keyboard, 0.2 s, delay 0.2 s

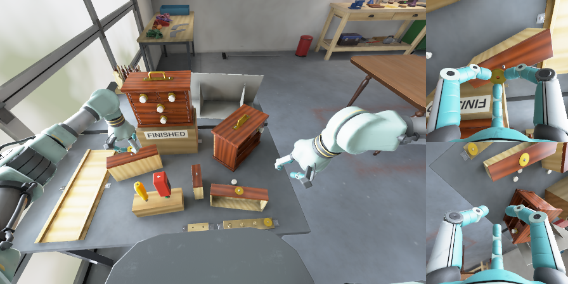R 243 460 315, -17 95 27, -52 -32 79, 37, tips 0 -26 146, 22 13 146, -23 13 146. L -349 561 478, 1 100 -1, -91 1 -41, 25, tips 0 22 133, 18 -9 133, -17 -9 132. Base. Head -4 47. Camera 1509, 0 73 68, 100 0 0

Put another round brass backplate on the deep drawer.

L> x15 index 1 -1 1 middle -1 -1 1
